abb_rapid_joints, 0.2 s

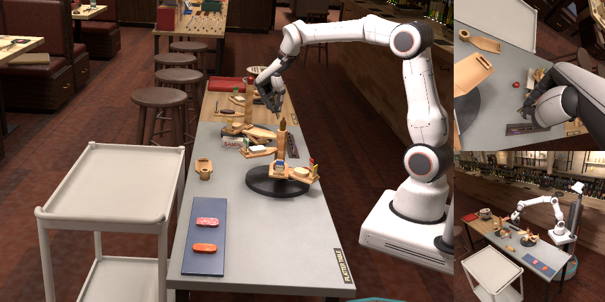R joints 14 14 89 -19 63 -36, 639 -151 220, -25 -18 -95, 97 2 -26, 0, tips 21 57 176, 23 76 178, 9 64 89, -15 61 79, -31 60 72. Torso joints 413. Base. Camera -89 1497 789, 45 -80 -39, -86 -51 5
MoveAbsJ [14.1,13.7,88.6,-19.5,63.3,-35.8], vmax, fine, tool0;
g_MoveTo 0.0;
Set_thumb [21.2,57.0,175.9];
Set_index [23.2,76.2,177.9];
Set_middle [9.1,64.3,88.9];
Set_ring [-14.7,60.7,79.2];
Set_little [-31.3,59.5,71.8];
Set_torso [412.6];
Set_base [0.0,0.0,0.0];

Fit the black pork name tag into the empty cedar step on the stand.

MoveAbsJ [7.2,16.9,82.4,-28.8,71.0,-25.8], vmax, fine, tool0;
Set_thumb [23.2,74.1,170.1];
Set_index [26.2,58.7,171.0];
Set_middle [9.1,64.4,88.9];
Set_ring [-14.3,60.5,79.4];
Set_little [-30.6,59.4,71.8];
Set_base [-0.2,0.1,0.0];
